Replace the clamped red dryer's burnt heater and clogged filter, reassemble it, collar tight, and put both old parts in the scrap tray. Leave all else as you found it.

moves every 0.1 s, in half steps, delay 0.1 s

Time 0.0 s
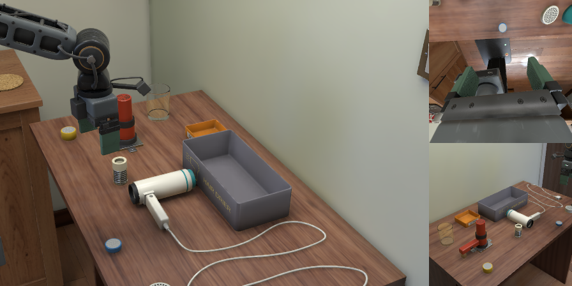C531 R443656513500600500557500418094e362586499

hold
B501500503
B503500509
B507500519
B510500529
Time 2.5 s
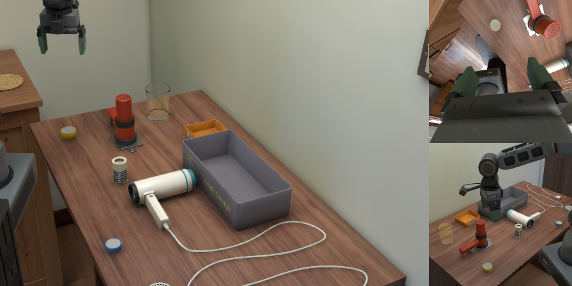C531 R397656633500600500600500503094e366586557

B511501528
B507501519
B503501510
R501500497
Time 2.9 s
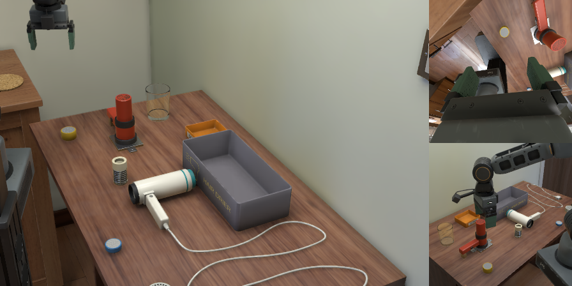C531 R390656640500600500599500510094e363586562

hold
hold
hold
R508502499496514499500 B500500500
R518506496494532500500
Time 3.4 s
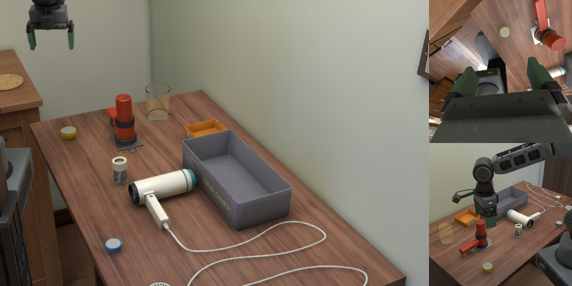C531 R390656640500600500599500511094e363586562

R528510494490548502500
R533512490486560503500
R537512491486564503500
R537512491486564503500
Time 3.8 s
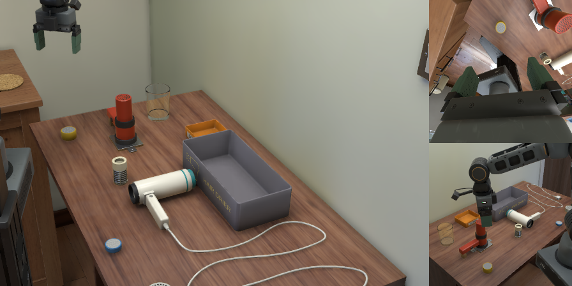C531 R395658638498600493597500477094e365587566

R536512489488564507500
R535512490488564509500
R535512490488564509500
R534512488489564510500
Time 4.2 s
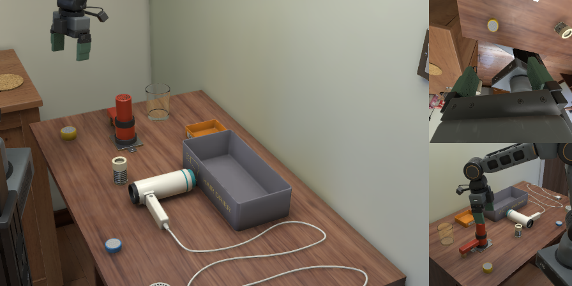C531 R403661636488598487575500434094e370589572

R534512488491564512500
R534512488494564513500
R534512488496564512500
R534512488497564514500
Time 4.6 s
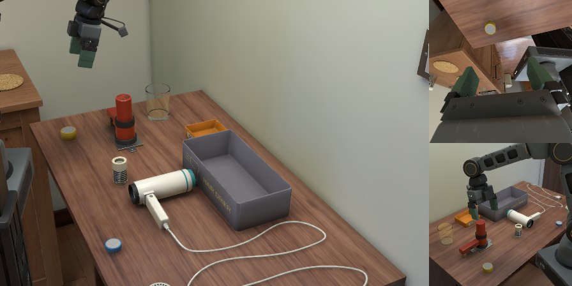C531 R410663633473596490536500407094e376590574

R532512488498564513500
R532512488500564513500
R532512488503564514500
R532512488505564513500
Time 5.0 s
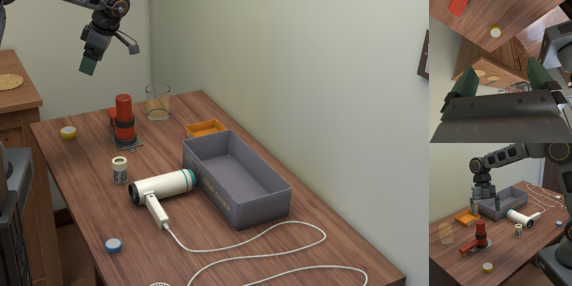C531 R417666631462592505487500401094e380591573

R530512489505564513500
R529512487507564512500
R530512489508562510500
R530510489510564509500
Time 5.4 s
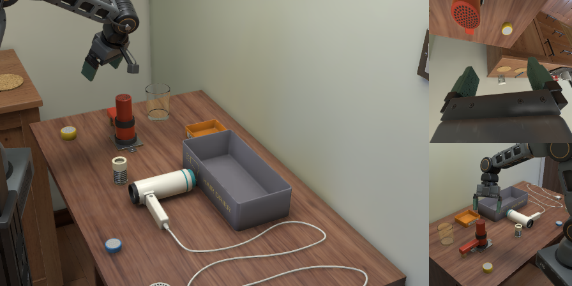C531 R424669628460587528442500418094e382591569

R528510490512564509500
R528512490511564507500
R529514492512564504500
R530520494512564504500
